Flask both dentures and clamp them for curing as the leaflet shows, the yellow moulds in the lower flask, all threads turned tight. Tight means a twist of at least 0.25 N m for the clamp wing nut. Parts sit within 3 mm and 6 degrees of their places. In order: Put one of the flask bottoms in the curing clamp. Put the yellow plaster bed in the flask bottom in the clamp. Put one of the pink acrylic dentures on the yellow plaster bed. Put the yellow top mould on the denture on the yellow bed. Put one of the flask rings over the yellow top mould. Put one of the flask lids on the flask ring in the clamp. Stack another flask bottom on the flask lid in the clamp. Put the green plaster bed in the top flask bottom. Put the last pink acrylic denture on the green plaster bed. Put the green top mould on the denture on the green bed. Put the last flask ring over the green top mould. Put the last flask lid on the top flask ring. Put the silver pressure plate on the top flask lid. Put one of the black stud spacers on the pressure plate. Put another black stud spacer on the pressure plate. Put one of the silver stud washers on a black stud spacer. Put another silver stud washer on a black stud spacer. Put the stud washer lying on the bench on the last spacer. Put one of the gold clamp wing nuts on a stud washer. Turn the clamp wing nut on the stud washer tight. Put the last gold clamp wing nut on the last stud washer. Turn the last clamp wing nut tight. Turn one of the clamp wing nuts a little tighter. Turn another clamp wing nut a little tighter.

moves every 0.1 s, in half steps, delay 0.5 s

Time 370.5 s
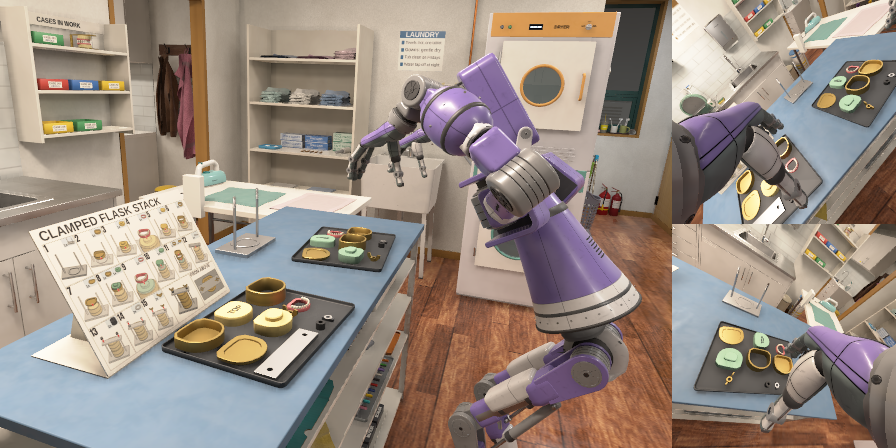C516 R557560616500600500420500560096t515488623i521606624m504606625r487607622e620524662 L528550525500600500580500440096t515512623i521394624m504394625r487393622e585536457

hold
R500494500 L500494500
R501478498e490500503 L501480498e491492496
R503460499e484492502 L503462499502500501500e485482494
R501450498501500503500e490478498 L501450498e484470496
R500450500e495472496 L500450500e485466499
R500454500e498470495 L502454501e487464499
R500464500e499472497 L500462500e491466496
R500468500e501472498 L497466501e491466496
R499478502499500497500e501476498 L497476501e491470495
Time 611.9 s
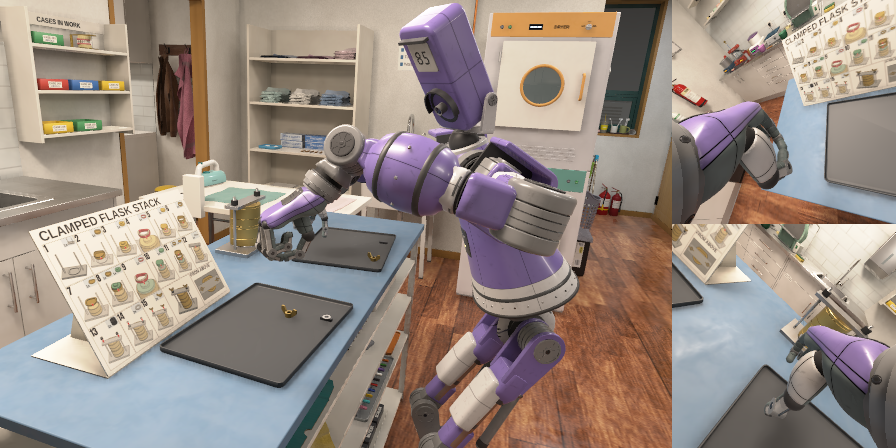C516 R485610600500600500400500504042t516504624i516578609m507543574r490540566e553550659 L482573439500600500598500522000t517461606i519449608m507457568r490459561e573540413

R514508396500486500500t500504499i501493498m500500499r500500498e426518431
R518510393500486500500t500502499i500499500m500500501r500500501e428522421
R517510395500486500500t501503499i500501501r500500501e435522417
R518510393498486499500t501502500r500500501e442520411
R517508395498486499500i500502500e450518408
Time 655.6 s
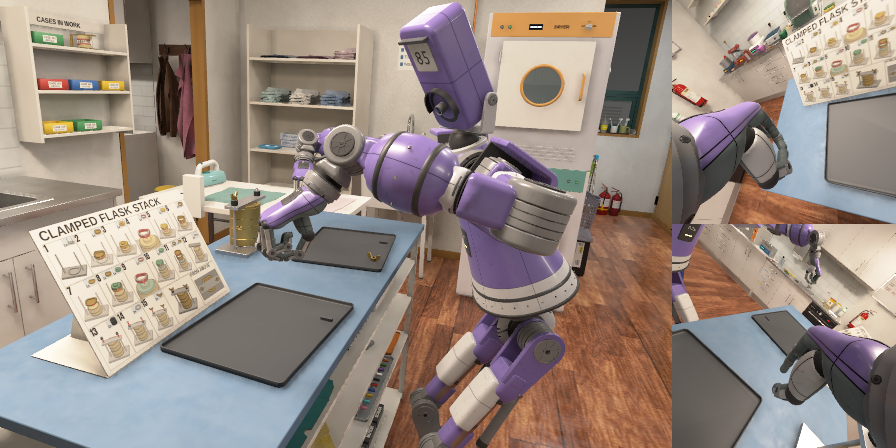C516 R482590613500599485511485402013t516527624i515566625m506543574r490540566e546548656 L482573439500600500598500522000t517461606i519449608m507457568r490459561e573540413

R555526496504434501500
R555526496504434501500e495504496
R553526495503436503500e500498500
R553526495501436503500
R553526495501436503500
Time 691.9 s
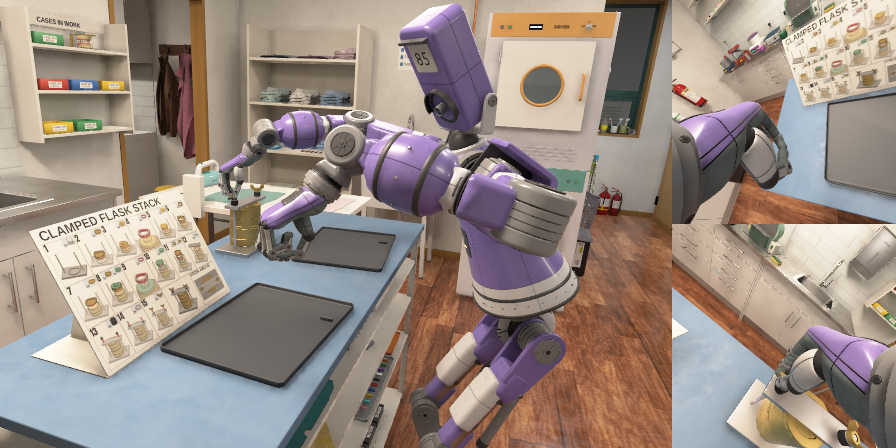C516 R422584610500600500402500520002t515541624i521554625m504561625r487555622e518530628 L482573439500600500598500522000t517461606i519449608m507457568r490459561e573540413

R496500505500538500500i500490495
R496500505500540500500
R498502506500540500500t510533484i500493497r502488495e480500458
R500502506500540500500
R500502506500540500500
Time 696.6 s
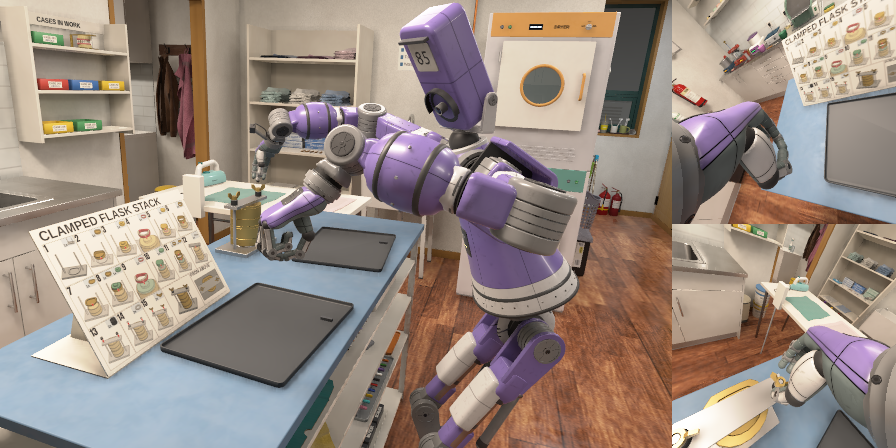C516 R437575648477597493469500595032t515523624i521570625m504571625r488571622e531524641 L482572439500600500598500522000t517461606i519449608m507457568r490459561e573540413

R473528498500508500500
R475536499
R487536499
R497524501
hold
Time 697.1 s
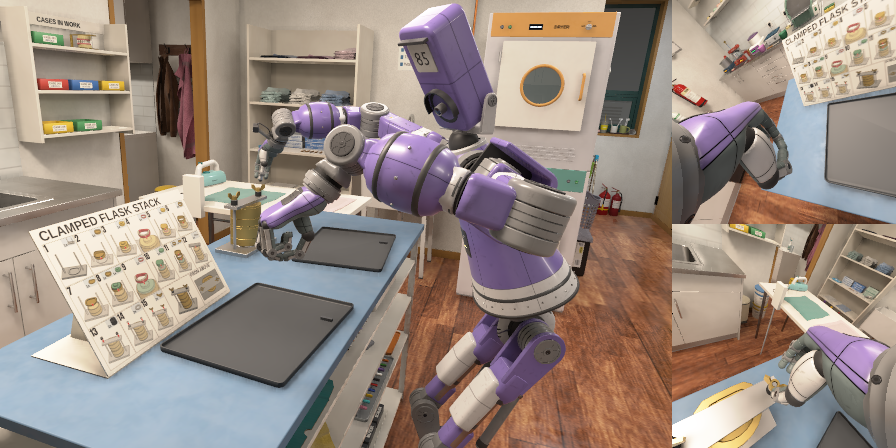C516 R437575648477597493470500595032t515523624i521570625m504571625r488571622e530524640 L482572439500600500598500522000t517461606i519449608m507457568r490459561e573540413

hold
hold
Rt500504500i500497500m500496500r500495500
Ri500496500
Rt500504500m500496500r500495500
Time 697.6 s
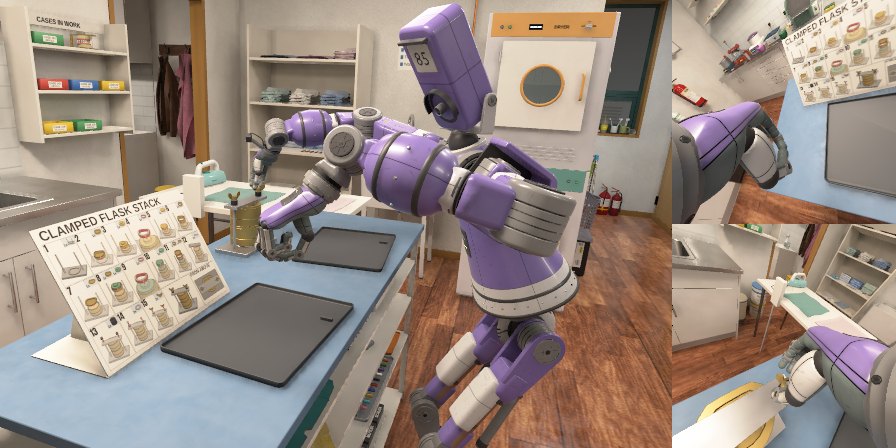C516 R433583648477597493473500596032t515523624i521570625m504571625r488571622e526528637 L482572439500600500598500522000t517461606i519449608m507457568r490459561e573540413

Rt500504500i500496500m500496500r500495500
Rt500504500i500496500m500496500r500495500
Rt500504500i500496500m500496500r500495500
Rt500504500i500496500m500496500r500494500
Rt500504500i500496500m500496500r500495500
Rt500504500i500496500m500501500r500494500
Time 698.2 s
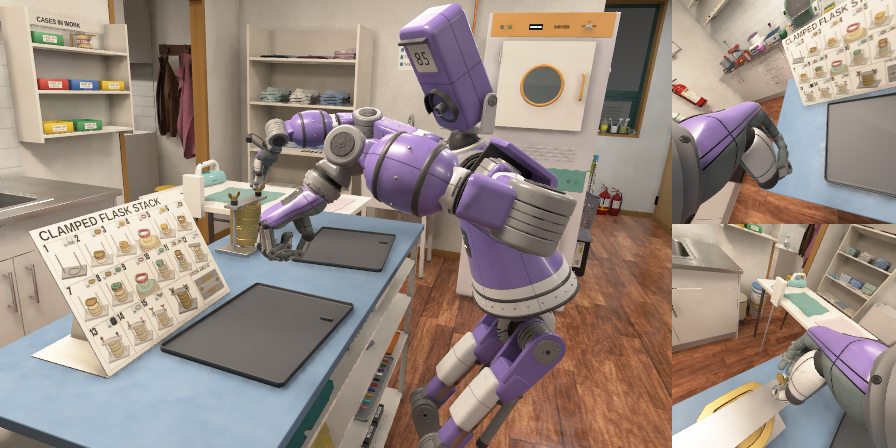C516 R433583648477597493473500596024t515528624i521566625m504566625r488566622e526528637 L482573439500600500598500522000t517461606i519449608m507457568r490459561e573540413

Rt500504500i500496500m500501500r500494500
Rt500504500i500496500r500494500
Rt500504500i500496500r500499499
Rt500504500i500495500
Rt500505500i500495500
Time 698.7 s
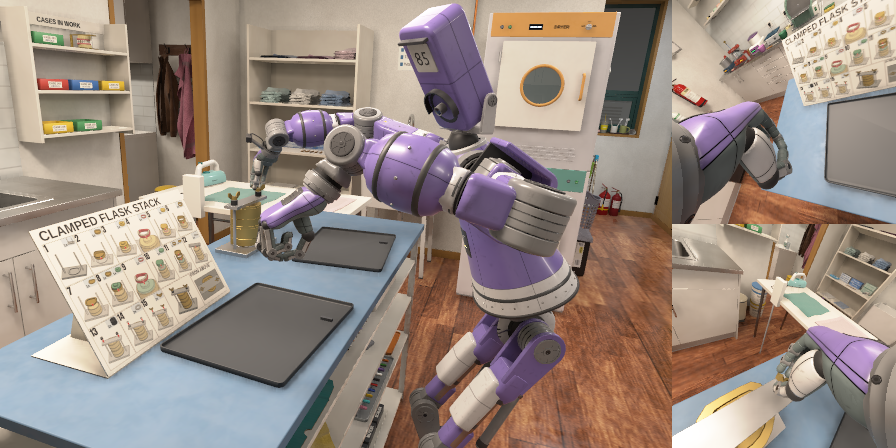C516 R433583648477597493473500596012t515534624i521560625m504561625r488558622e526528637 L482573439500600500598500522000t517461606i519449608m507457568r490459561e573540413

Rt500503499i499498499m500499500
Rt501514494i499492496m500495498r500497499
Rt503525488i498486493m500492497r501496498
Rt504529485i499483492m500492496r501495498
R500500500500506500500
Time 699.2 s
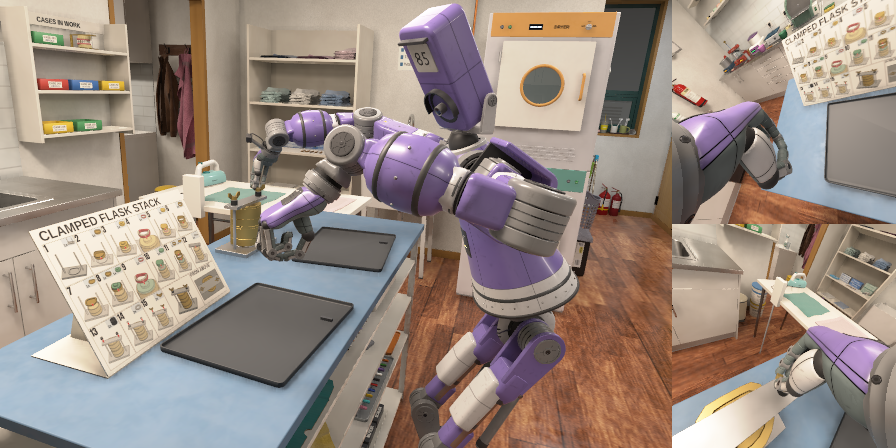C516 R433583648477597493473500596005t515538625i522555626m504563625r487555622e526528637 L482573439500600500598500522000t517461606i519449608m507457568r490459561e573540413

R499498502500518500500
R497498501500528500500t503528486m500493498
R499500502499532502500
R501500503500534500500
R501500503500534500500t506530485i495488494
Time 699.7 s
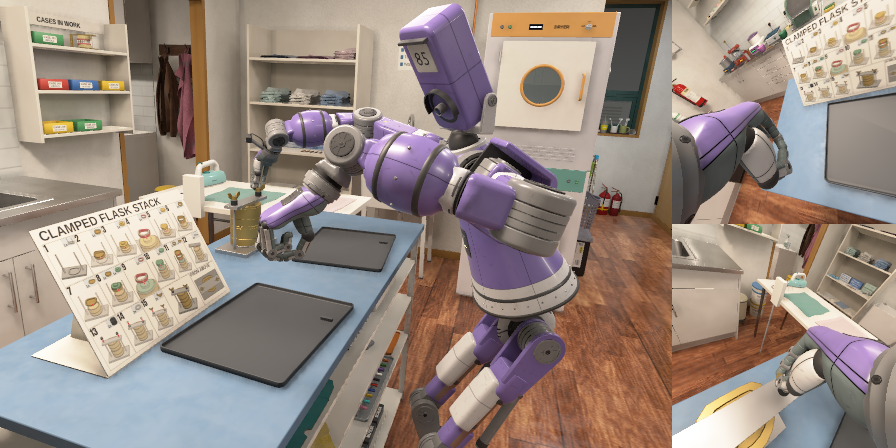C516 R433583648477597494473500596001t516541624i523554625m504560624r488554621e525528637 L482573439500600500598500522000t517461606i519449608m507457568r490459561e573540413

R500500504500534500500e473504459
R502502505500534500500t509531485i496491495r501490496
R502502505500530500500
Rt511532485i498493497r501487495
Rt512532484i499495498
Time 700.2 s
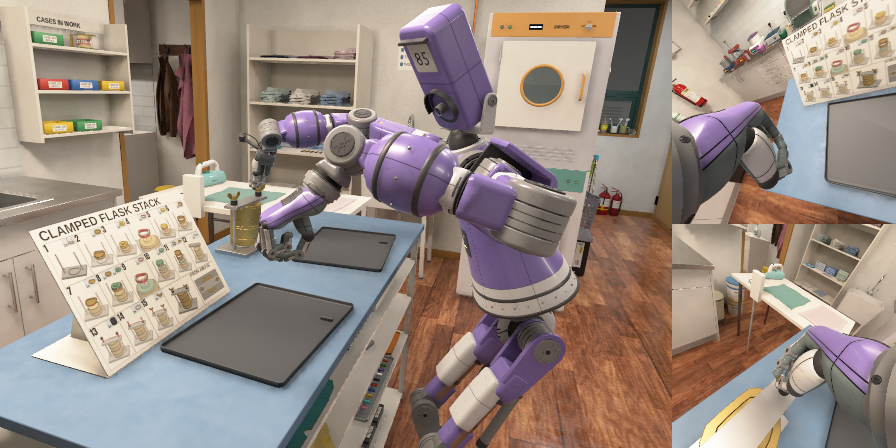C516 R433583648476597500499500600001t513539624i525550624m504561625r487558623e519529629 L482573439500600500598500522000t517461606i519449608m507457568r490459561e573540413

hold
Rt514533484r502486494
R503504503500504500500t509521493i500497499m500495498r501492497
Rt501504499i500499500m500499500r500499500
R500502504t500499500i500501500m500501500r500501500
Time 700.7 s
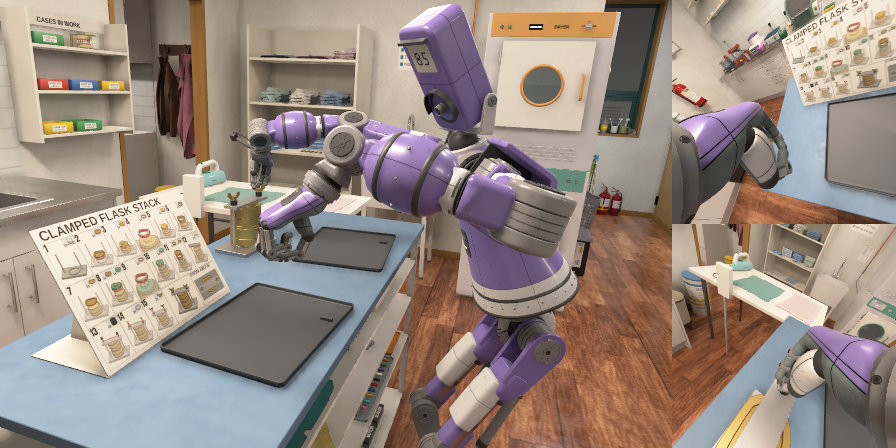C516 R432582649476597505520500598002t510538624i520548623m504561625r487562623e515531622 L482573439500600500598500522000t517461606i519449608m507457568r490459561e573541413

Rt500499500i500502500m500502500r500502500
Rt501499500i500503500m500503500r500503500
Rt501499499i500504500m500503500r500503500
Rt503493499i500511501m500507500r500506499
Rt505487499i500517502m500512500r501508499
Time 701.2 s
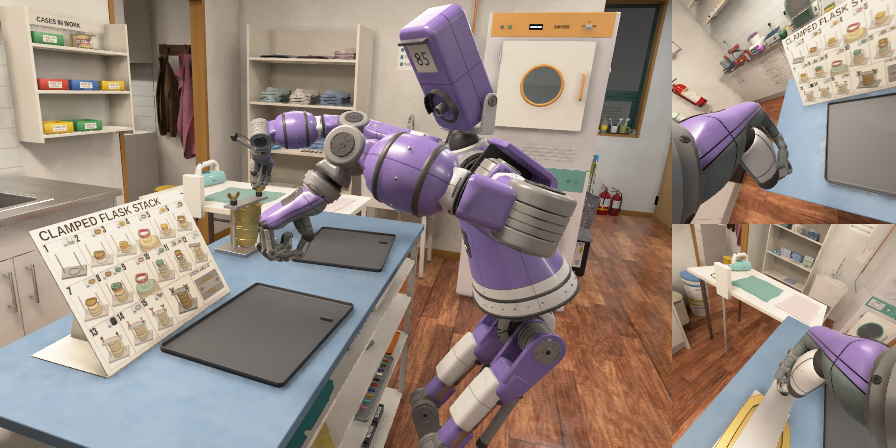C516 R433582649476597505521500598004t509536625i521548623m504561625r487562624e514531622 L482573439500600500598500522000t517461606i519449608m507457568r490459561e573541413

Rt506481499i500519502m500514500r501508499
Rt503483500i500521501m500516500r501510499
Rt501487501i500518501m500514500r500511499
Rt500494501m500508500r500511499
Rm500501500
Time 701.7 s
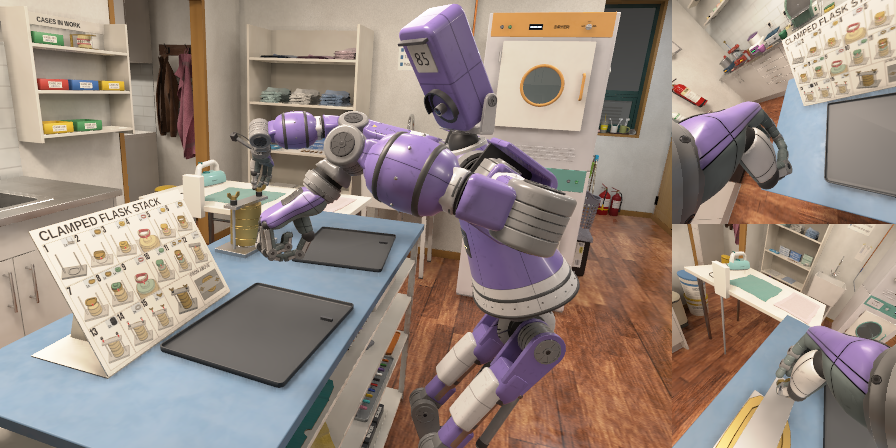C516 R433583650476597505522500598017t511530624i521556623m504567625r487567623e514531622 L482573439500600500598500522000t517461606i519449608m507457568r490459561e573541413

Rm500497500r500503500
hold
hold
hold
R500498500
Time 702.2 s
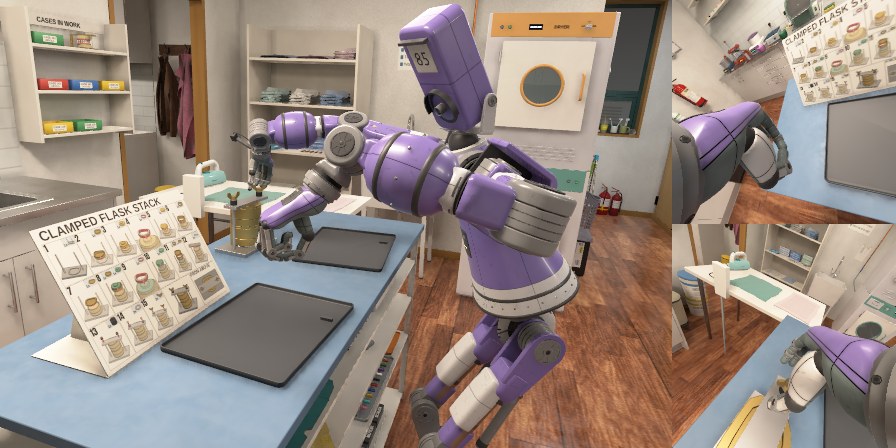C516 R433583650476597505522500598061t515509625i521584626m504587625r488583621e514531622 L482573439500600500598500522000t517461606i519449608m507457568r490459561e573541413

hold
R500496500
R503486497500498500500
R514464492499492497500
R529456486500482496500
R550468476499468491500
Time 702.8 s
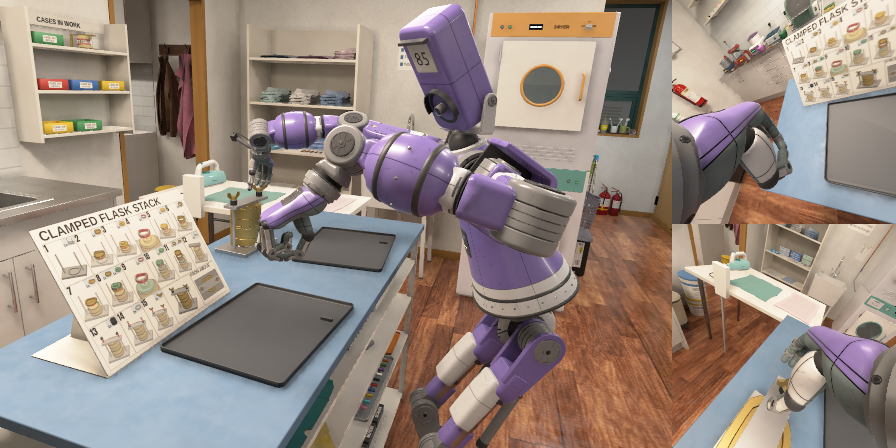C516 R433582650476597505522500598060t515509625i521584626m504584625r488585622e514531622 L482573439500600500598500522000t517461606i519449608m507457568r490459561e573541413

R564486467498460489500e569462572
R579492457499450485500e577480577
R588492450502444484500e578500575
R593492448502440484500
R591490447504442484500
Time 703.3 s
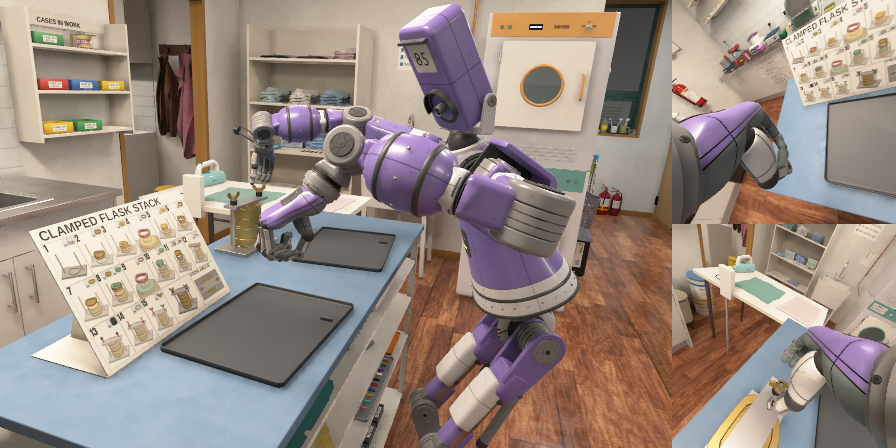C516 R437575647478598503511499599060t515509625i521584626m504584625r488585622e522524631 L482573439500600500598500522000t517461606i519449608m507457568r490459561e573541413

R586494450506444485500e560520545
R574494458506452485500e549520534
R547496473504470491500e531514520
R520500488501488496500
R503502499499498497500
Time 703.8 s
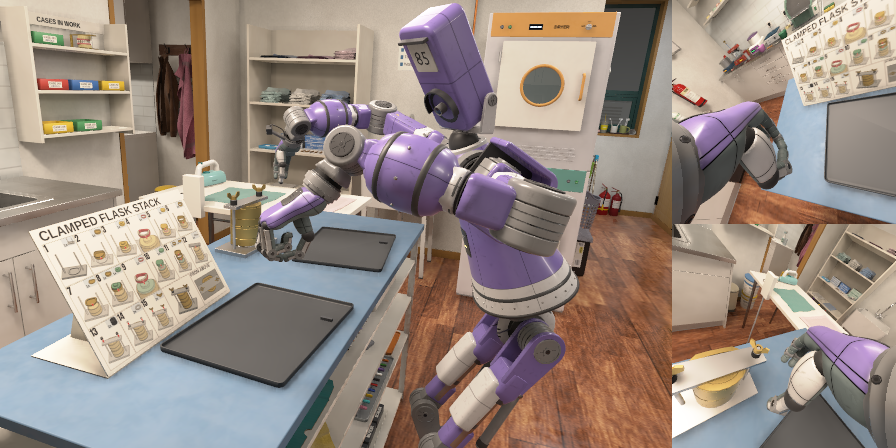C516 R461573634491600497462499593060t515509625i521584626m504584625r488585622e543522650 L482573439500600500598500522000t517461606i519449608m507457568r490459561e573540413

hold
R498500499
hold
Lt500499500i500501500
Lt499507505i499491505m500500502r500500501
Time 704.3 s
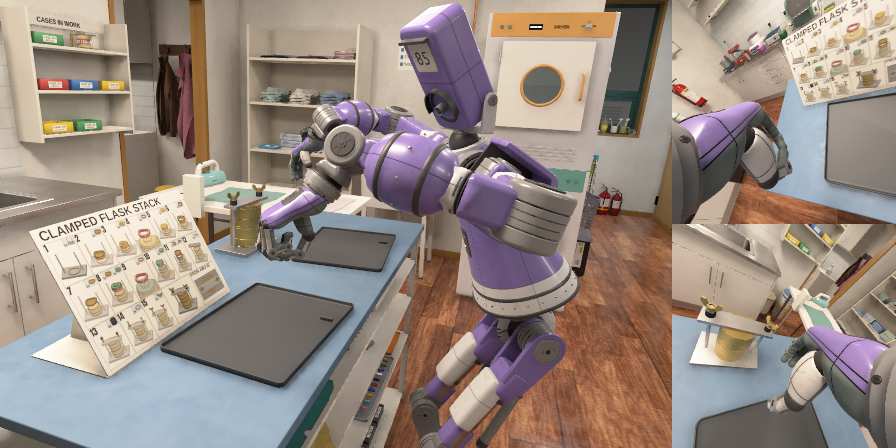C516 R475571627499600501437499577060t515509625i521584626m504584625r488585622e550526655 L482572439500600500598500522000t517461606i519449608m507457568r490459561e573540413

Lt497521510i497476509m500501503r500501504
Lt497526510i496468509m500501504r500501505
Lt496522506i497475505m499500505
Lt500514502
Lm500499502
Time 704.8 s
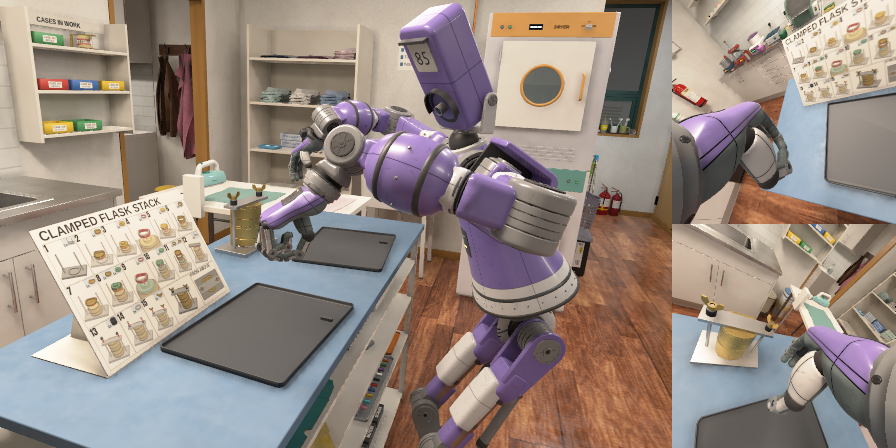C516 R474572627500600500437500578060t515509625i521584626m504584625r488585622e550526655 L482573439500600500598500522000t517462607i519448609m507457568r490459561e573540413

Lt501503500
hold
hold
hold
hold
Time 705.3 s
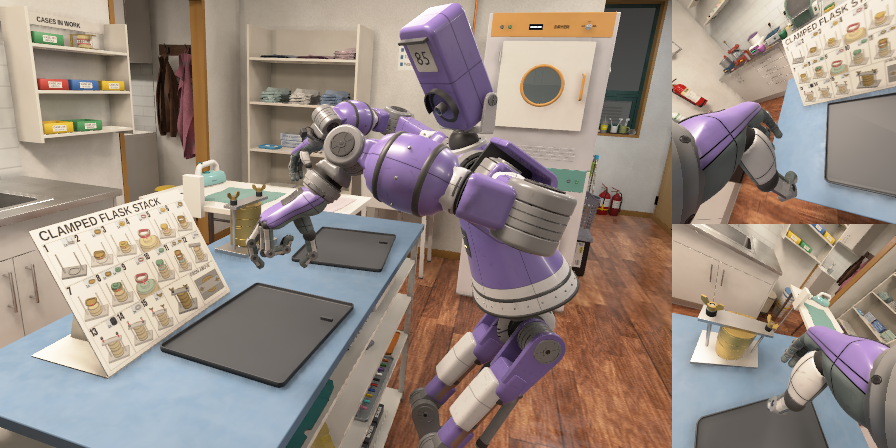C516 R474572627500600500437500578060t515509625i521584626m504584625r488585622e550526655 L482573439500600500598500522040t514491617i515415618m506457574r490460566e573540413

hold
hold
hold
hold
hold
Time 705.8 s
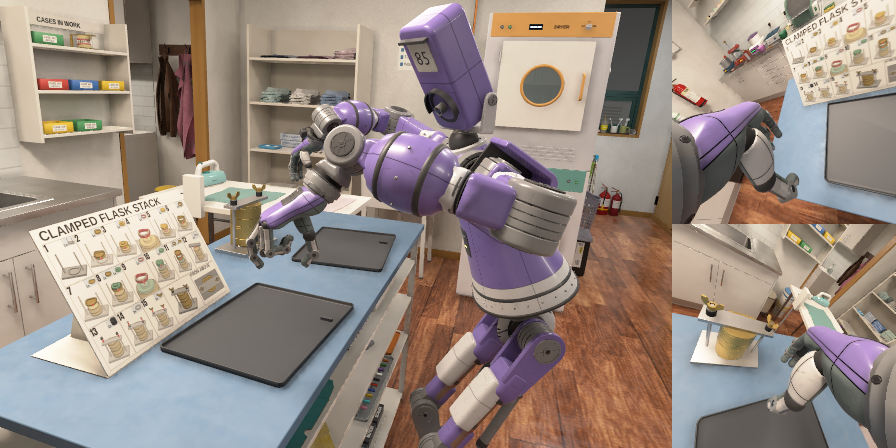C516 R474572627500600500437500578060t515509625i521584626m504584625r488585622e550526655 L482573439500600500598500522041t515492617i515415618m506457574r490460566e573540413

hold
hold
hold
hold
hold
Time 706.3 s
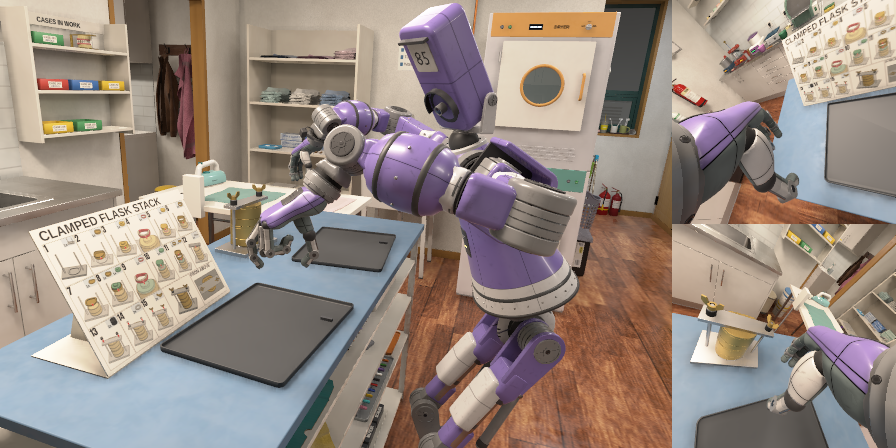C516 R474572627500600500437500578060t515509625i521584626m504584625r488585622e550526655 L482573439500600500598500522041t515492617i515415618m506457574r490460566e573540413

done
